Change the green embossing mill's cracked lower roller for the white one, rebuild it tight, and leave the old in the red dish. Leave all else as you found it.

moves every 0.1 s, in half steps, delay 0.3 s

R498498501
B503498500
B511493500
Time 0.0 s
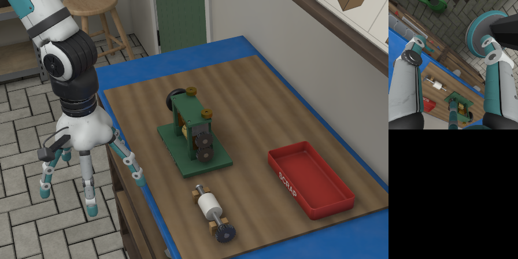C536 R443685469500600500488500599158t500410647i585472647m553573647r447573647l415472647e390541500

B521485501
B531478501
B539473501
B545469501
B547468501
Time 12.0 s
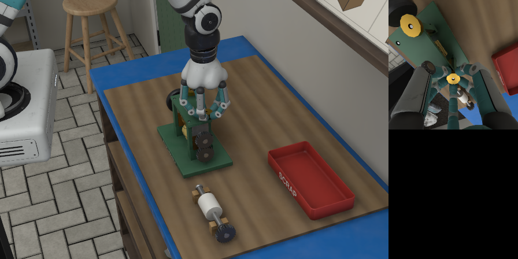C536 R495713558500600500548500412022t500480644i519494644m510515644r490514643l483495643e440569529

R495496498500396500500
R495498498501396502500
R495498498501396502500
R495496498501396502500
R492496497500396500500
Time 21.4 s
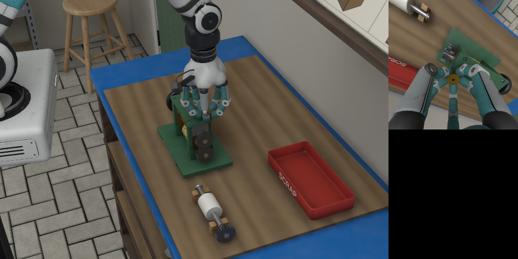C536 R495713558500600500495500600022t500481646i519496646m512515644r489516644l482494646e440569529

R496498497502394499500
R496498497502394499500t500511494i481497491m494493496r505492495l516505491
R498498496500394500500t500505498i492499497m498497498r502497498l507502497
R498498496500394500500t500500499i500501500m501500500r500501500l500501500
R498498496500424500500t500499500i501500500l499500500
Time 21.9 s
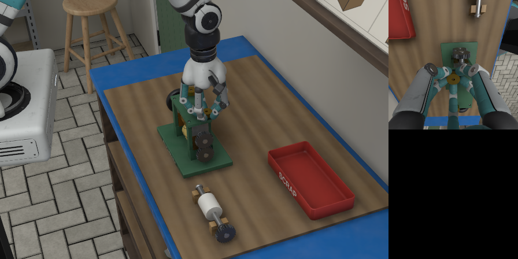C536 R495712558500600500414500551022t500481646i519495646m512515644r489515644l482494646e440569529

R498498496500468500500m500501500r500501500
Rt500499500i500498500m500501500r500501500
Rt500498500i502498500m501502500r499502500l499500499
Ri502498499
Ri502499499l499500499
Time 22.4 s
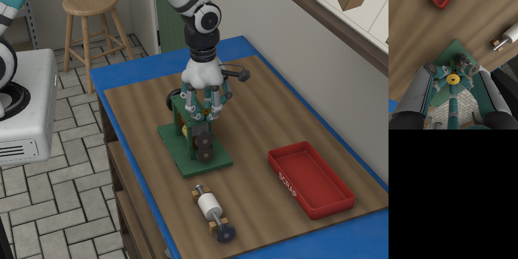C536 R495712558500600500402500479026t500479646i521496647m513516645r488517645l480493647e440568529

R496498497500532500500i501500500m500499500r500499500
R496498497500574500500
R498498496500600500500m499498499r501498499
R498498496500606500500m499499500r501498500
R499498498500606500500r501499500
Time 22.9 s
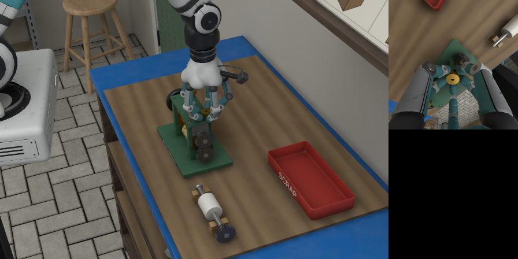C536 R495712558500600500400500496029t500477646i523494646m514518645r487518645l479493646e440569529

R499498498500606500500
R499498498500606500500
R498498496500606500500r501498499
R498498496499606498500
R498498496499606498500
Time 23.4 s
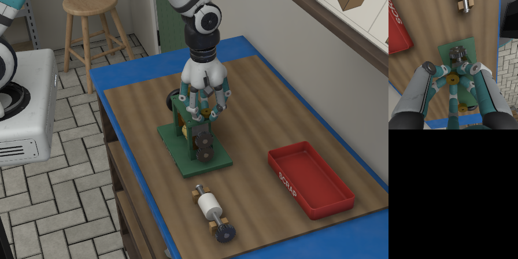C536 R495712558500600500442500581028t500477646i523494646m513517645r488518645l478493646e440569529

R499498498500606500500
R498498496500606500500r501496498
R498498496500606500500m499499499
R496498497500606500500
R496498497500608500500
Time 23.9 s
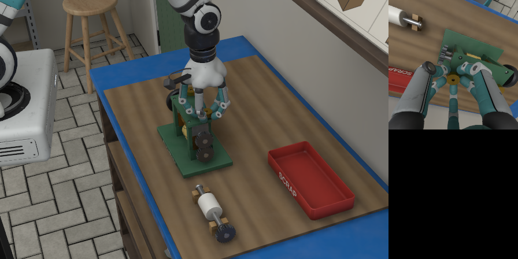C536 R495712558500600500536500593028t500477646i523494646m513517645r488518645l478493646e440568529

R498498496500608500500
R498498496500606500500r501496499
R496498497500606500500m498498499
R497498499500606500500m498498499r501497499
R497498499500606500500
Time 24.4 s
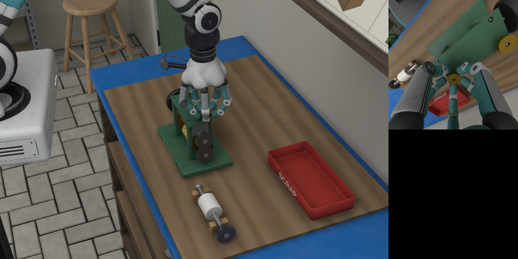C536 R495712558500600500598500520028t500477646i523494646m514517645r488516644l478493646e440568529

R496498497500606500500m497498499
R496498497500606500500m497498499
R499498498499606498500m497498498
R499498498499606498500r501499499
R497498499500606500500
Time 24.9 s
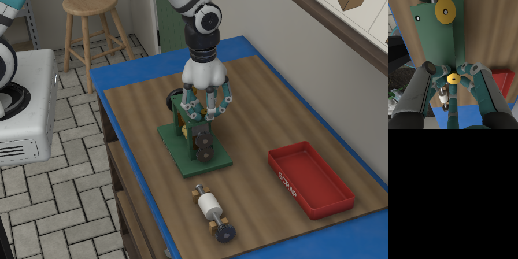C536 R495712558499600500570500429027t500477646i523494646m514516645r488515644l478493646e440569529

R497498499500606500500t500503500i497499500m501504502r497504502l501500501
R499498498500606500500t500505500i495500500m502505503r497504503l503501501
R499498498499586498500t500499500r497504503
R498498496499546498500t500499500i500499500l504501500
Ri501500500l505502500
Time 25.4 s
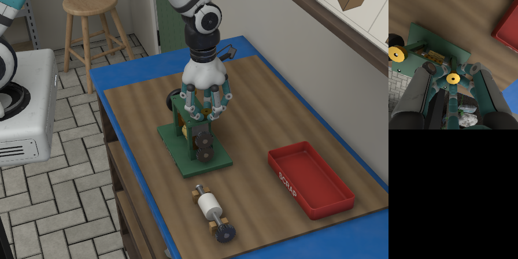C536 R495712558499600500478500402027t500478647i522494647m513517645r487517645l478493646e440569529

Rt500507497i493503496m496494497r504495497l506502496
Rt500512495i485505493m492489494r508489494l512504493
Rt500515493i479507489m489484490r512484490l519506488
Rt500514493i480505489
Rm492488492r509488492l519505489
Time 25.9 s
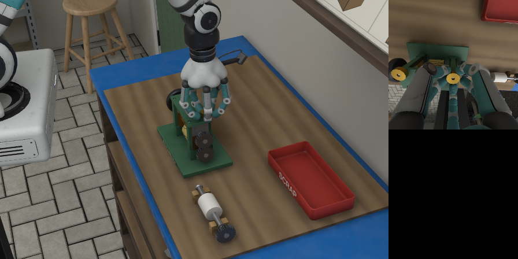C536 R495712558500600500450500413027t500479646i520494646m512518645r487517645l481494647e440568529

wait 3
R498498496501456502500
R498498496501412502500
R498496496500394500500
R498496496500392500500i480503489m492489493l518505489
R498498496500392500500
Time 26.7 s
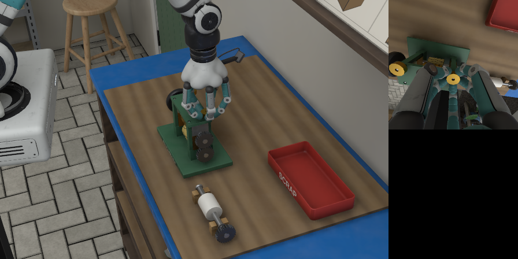C536 R495712558500600500470500405022t500481646i519495646m511515644r489515644l482494646e440569529

R496498497500392500500
R496496497500392500500
R498496496501392502500
R498498496501392502500i480502489m492488492l517505490
R496498497500392500500
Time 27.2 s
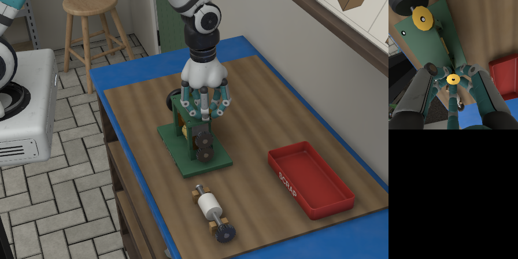C536 R495712558500600500564500423022t500481646i519495646m511516645r489515644l482494646e440568529

R496496497500394500500
R496498497500394500500
R496498497500394500500
R496496497500394500500
R496498497500392500500i479501489r509487491l517504490
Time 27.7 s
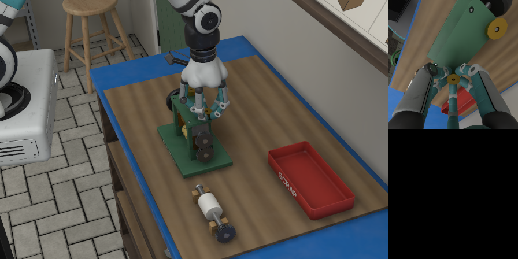C536 R495712558500600500599500512022t500481646i519495646m511516645r489515645l482495646e440568529

R496498496500392500500
R496496496500394500500
R496498497500394500500
R496498497500394500500
R496496496500394500500
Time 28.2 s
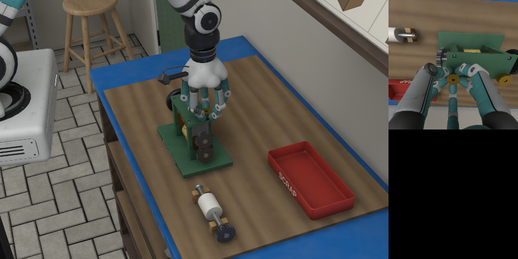C536 R495712558500600500544500590022t500481646i518495646m511516645r488515645l482495646e440568528

R496498496500394500500
R496498497500394500500
R496496497500394500500i480500489r511488491l518504490
R497498495500392500500
R497498495500392500500t500511494i484502491m494490494r509490492l515504492
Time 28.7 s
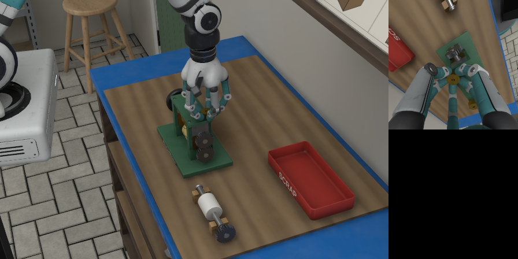C536 R495712558500600500449500586022t500481646i518495646m510516644r488515645l482495646e440568528

R496496497500394500500t500505498i493500497m497496498r504495497l507502497
R496498497500396500500t500499500i500501500m500501500r499500500l500500499
R498498496500426500500i501500500l499500500
R498498496500468500500m501501500r500501500
R498498496500492500500t500500499r500501500l500501500
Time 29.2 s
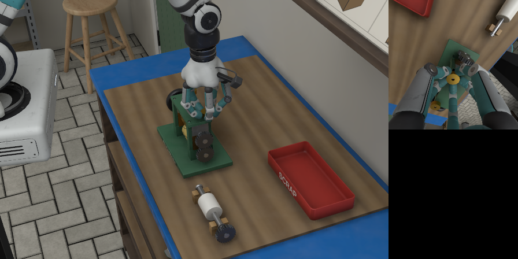C536 R495712558500600500400500503023t500480647i519494646m510516645r488515645l481494646e440568528

Rt500498500i502498500m502502500r499502500l499500500
Rr499502500l498500499
R497498499500502500500t500498500m501500500
R497498499500532500500t500499500m500499500r500500499l499501499
R499498498500574500500i501500500r501499500l499500500
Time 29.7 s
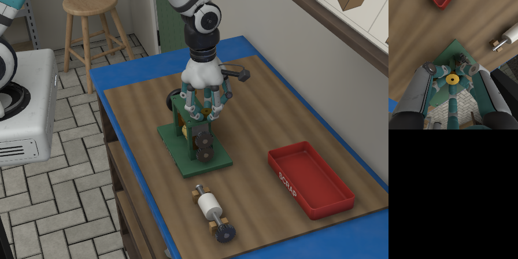C536 R495712558500600500402500479028t500478646i520494646m511518645r486517645l478493647e440568528

R499498498500600500500t500499500i502499500m501501501r500501501
R499498498500606500500m502502502
R499498498500606500500t500499500r499502501
R498498496500606500500t500499500m502501501
R498498496499606498500m501501500l499499500
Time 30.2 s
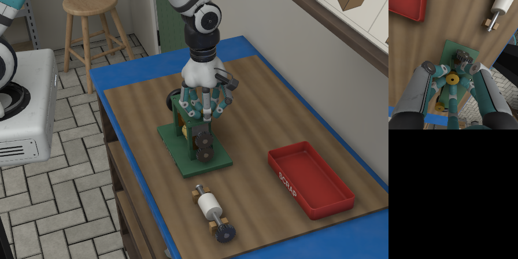C536 R495712558500600500406500535030t500476646i523493646m512518645r486518645l477493646e440568529

R499498498499606498500m501501500
R497498499500606500500
R497498499500606500500
R499498498500606500500
R499498498500606500500
